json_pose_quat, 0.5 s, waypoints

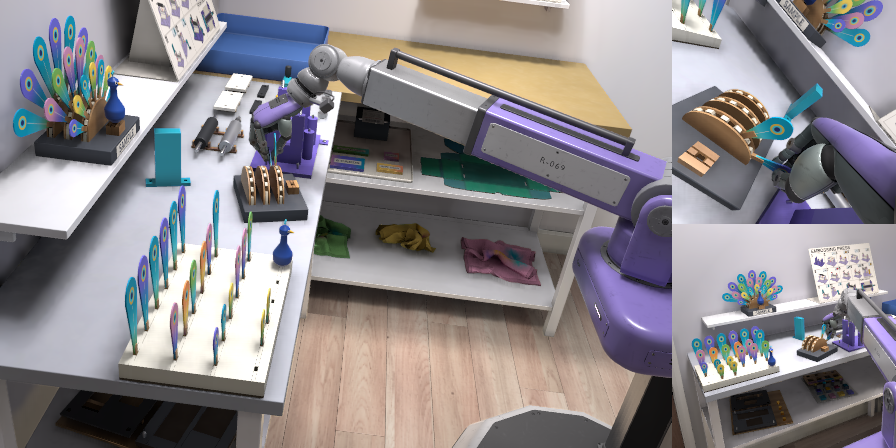R 779 -238 37, 1 -7 -100, 96 29 -1, 0, tips 15 39 122, 24 53 121, 6 55 123, -8 29 64, -18 31 56. Base. Camera 611 1123 698, 1 -86 -51, -99 -7 11
{"arm": {"position": [0.779, -0.238, 0.037], "rotation": [0.025, 0.597, 0.801, -0.023], "gripper": 0.000, "thumb": [0.015, 0.039, 0.122], "index": [0.024, 0.053, 0.121], "middle": [0.006, 0.055, 0.123], "ring": [-0.008, 0.029, 0.064], "little": [-0.018, 0.031, 0.056]}, "base": [0.000, 0.000, 0.000]}

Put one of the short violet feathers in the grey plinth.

{"arm": {"position": [0.780, -0.238, 0.050], "gripper": 0.016, "thumb": [0.015, 0.032, 0.122], "index": [0.024, 0.063, 0.123], "middle": [0.006, 0.062, 0.123], "ring": [-0.008, 0.030, 0.071], "little": [-0.017, 0.031, 0.066]}}
